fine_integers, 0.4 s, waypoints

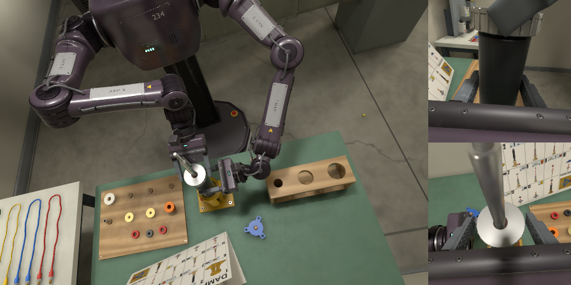R 545 -20 1019, 74 -11 -67, -15 -99 0, 81. L 547 -23 929, -10 -99 -10, -99 10 -1, 60. Base. Camera 816 133 1745, -44 -8 -89, 25 95 -21
54499,-1984,101864,28118,-2096,12524,8100,54685,-2278,92921,11985,-13376,10944,5982,0,0,0

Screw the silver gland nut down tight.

54384,-2118,101832,27994,-2177,12545,8757,54779,-2424,92949,12082,-13314,10897,4980,4,16,3
